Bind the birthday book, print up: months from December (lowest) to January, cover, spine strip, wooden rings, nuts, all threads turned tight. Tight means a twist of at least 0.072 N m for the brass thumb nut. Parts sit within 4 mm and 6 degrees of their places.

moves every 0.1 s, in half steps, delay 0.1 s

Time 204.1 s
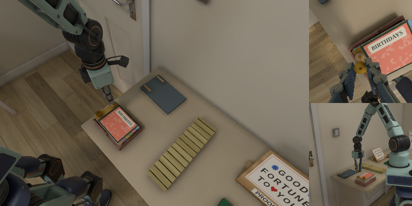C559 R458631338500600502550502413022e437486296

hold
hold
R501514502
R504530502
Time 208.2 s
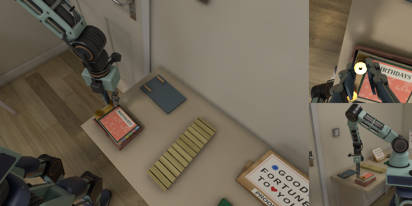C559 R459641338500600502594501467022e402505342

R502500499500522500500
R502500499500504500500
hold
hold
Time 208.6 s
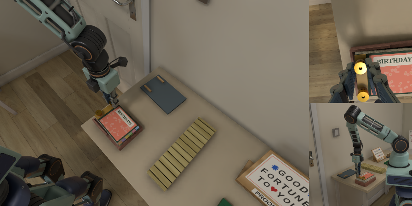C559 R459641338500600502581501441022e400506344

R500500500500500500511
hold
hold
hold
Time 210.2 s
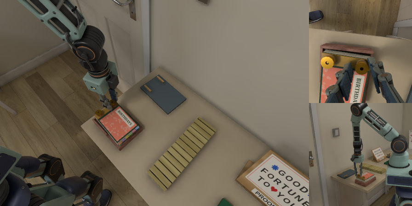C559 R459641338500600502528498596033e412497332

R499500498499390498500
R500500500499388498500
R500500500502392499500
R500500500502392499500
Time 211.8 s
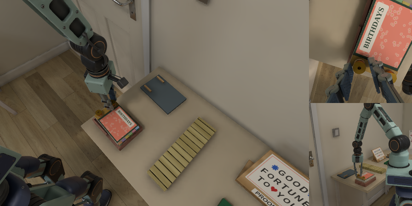C559 R459641338500600502493502400033e436491307

R500502500502400499500
R500500500502438499500
R500500500500478500500
hold
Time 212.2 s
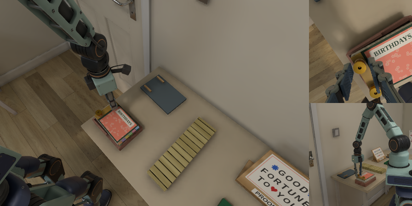C559 R459641338500600502550502413033e441492301

R500500500500500500483
hold
hold
hold
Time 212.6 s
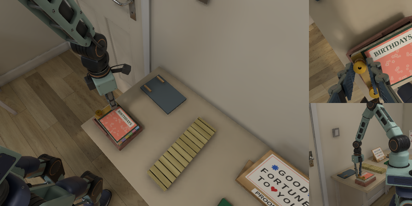C559 R459641338500600502550502414024e441492301

hold
hold
R500500500500508500491
R500500500500548500500
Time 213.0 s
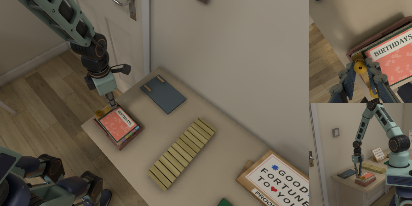C559 R459641338500600502549502413023e441492301

R500500500501588502500e476494526
R499500498499606503500
R500500500498610501500
R502498499498608501500
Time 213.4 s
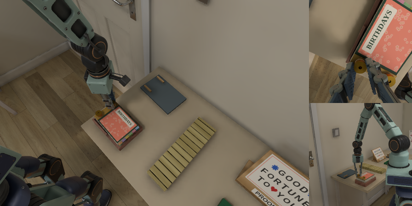C559 R459641338499600502476502403023e436491308

R502498499498610501500
R502498499498610501500
R502500499498608501500
R500500500498610501500
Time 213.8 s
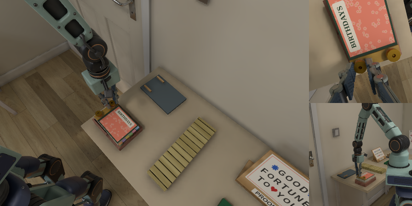C559 R459641338499600502417501444023e432491311

R500500500498608501500
R500500500498608501500
R499498498498610501500e466504537
R499498498498610501500
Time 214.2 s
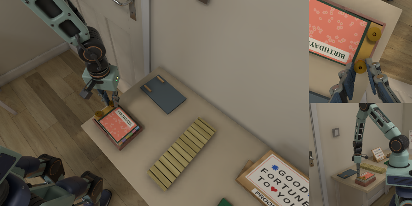C559 R459641338499600502403499524023e427491317

R500500500498608501500
R500500500498608501500
R498498501498608501500
R498498501499610503500
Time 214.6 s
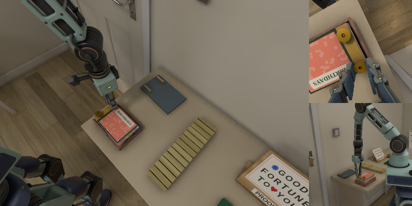C559 R459641338500600502453498588023e421493324

R500500500499608503500
R502500499498608501500
R500500500498608501500
R498498501498610501500e461522535
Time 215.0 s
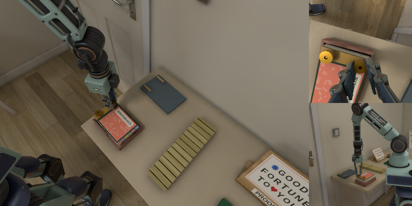C559 R459641338500600502533498594023e415496330

R500498500498612501500
R500498500498612501500
R499500498499608503500
R500500500499610503500
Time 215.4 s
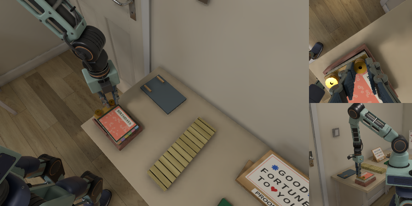C559 R459641338500600502592499538023e407500337

R500500500498610501500
R500500500498610501500e469526526
R500500500499604503500
R500500500498564501500
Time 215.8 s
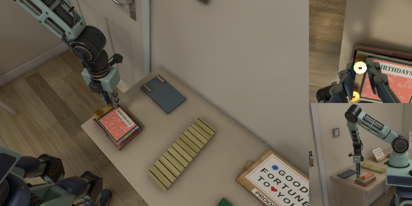C559 R459641338500600502590501457023e401505343

R500500500500522500500
hold
hold
R500498500500498500510
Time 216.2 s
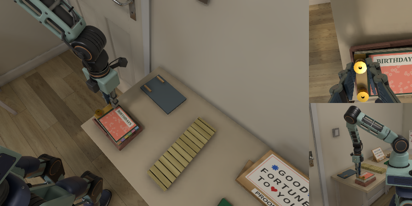C559 R459641338500600502581501441023e400507344

hold
hold
hold
R500502500500492500500
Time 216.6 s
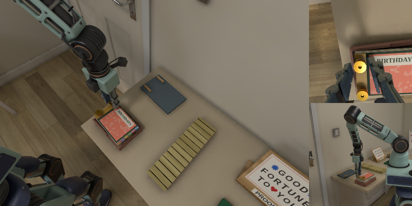C559 R459641338500600502581501442033e399507344

R500502500500454500500
R500500500502412499500
R502498499502394499500e521478480
R499498498501390497500
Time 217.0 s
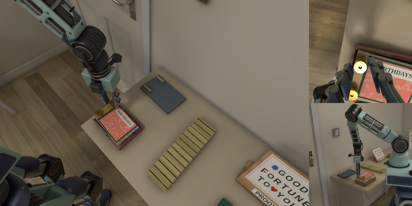C559 R459641338500600502598501482033e402504342

R498500501501390497500
R500500500499388498500
R502500499500390500500
R500500500502392499500
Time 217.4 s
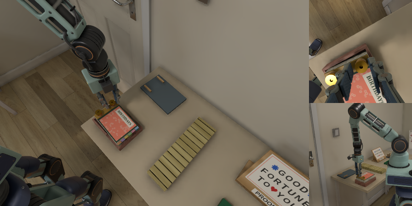C559 R459641338500600501578499562033e407500337

R500500500502392499500
R499500498499390498500e525486476
R500500500501390497500
R500500500502390499500
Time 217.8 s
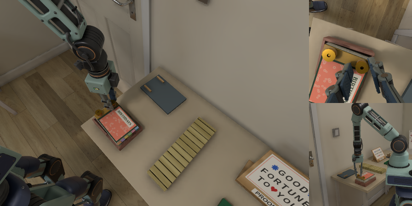C559 R459641338500600501508499600033e414496331

R502498499500388500500
R500500500500390500500
R500500500502392499500
R500500500502390499500e522492475
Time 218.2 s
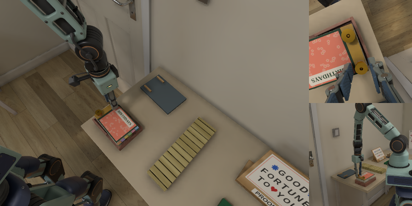C559 R459641338499600502430498572033e421493324

R500500500501392497500
R498500501501390497500
R500500500500390500500
R501500497500390500500
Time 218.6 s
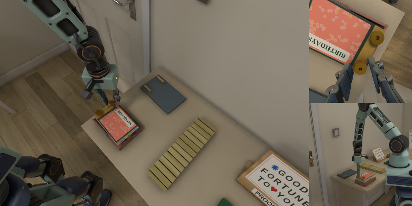C559 R459641338500600502401500487033e427491316

R500500500501390497500
R500500500501392497500
R500500500500390500500
R500500500500392500500
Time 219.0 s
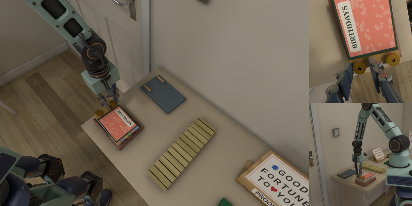C559 R459641338500600502436501423033e431491312

R500500500502392499500
R499500498502392499500
R499500498501388497500e520502476
R500500500499398498500
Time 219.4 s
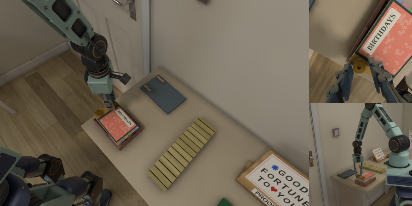C559 R459641338500600502514502401033e437491305

R500500500500438500500
hold
R500500500500498500500
R500500500500500500483
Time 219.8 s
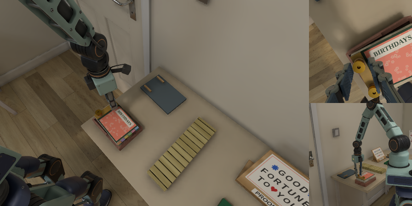C559 R459641338500600502550502413033e440492302

R500500500
hold
hold
hold
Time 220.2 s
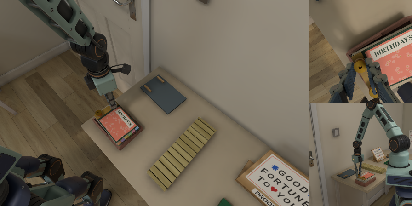C559 R459641338500600502550502413022e440492302

hold
R500500500500508500493
R500500500500546500500
R500500500500588500500
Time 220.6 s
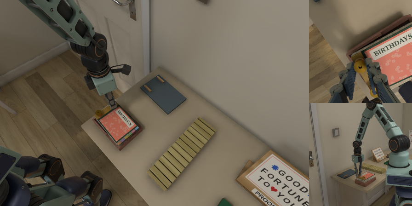C559 R459641338500600502544502410022e440492302

R500500500500608500500
R500500500499610503500
R500498500499608503500e474498530
R500498500498610501500
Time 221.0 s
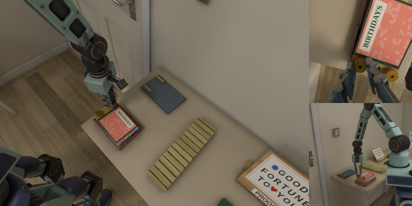C559 R459641338499600502466502406022e436491307

R498500501498610501500
R500500500498608501500
R500500500499610503500
R500500500499612503500
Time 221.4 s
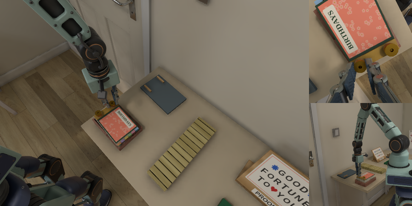C559 R459641338500600502407501462022e430491314

R500500500499608503500
R497500499499608503500
R497500499499610503500e469506533
R498500501499610503500
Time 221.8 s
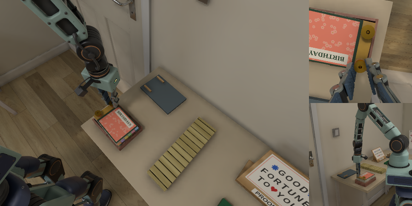C559 R459641338500600502410499544022e425491319

R500500500499608503500
R502500499499610503500
R500500500500610500500
R501498502500610500500
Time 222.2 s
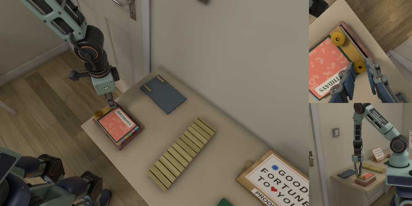C559 R459641338499600501471498596022e418494326

R500498500501610502500
R500500500501610502500
R500500500499612503500e465522535
R498500501499610503500
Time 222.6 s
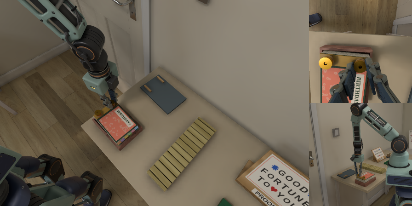C559 R459641338500600502552498585022e412496332

R501500502498610501500
R500500500498610501500
R500500500498610501500
R500500500500610500500
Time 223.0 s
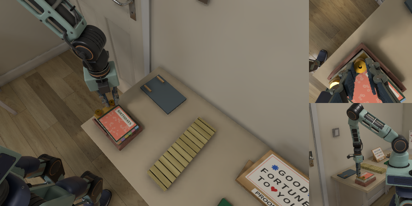C559 R459641338499600502598500518022e405502339

R500500500500610500500
R500498500499602503500e477524521
R500500500501564502500
R500500500500524500500
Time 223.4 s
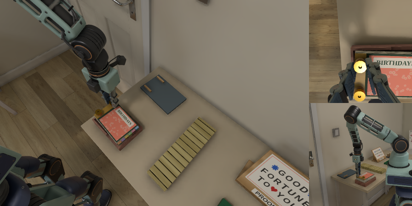C559 R459641338499600502584501445022e400506344

hold
hold
R500500500500498500511
hold
hold
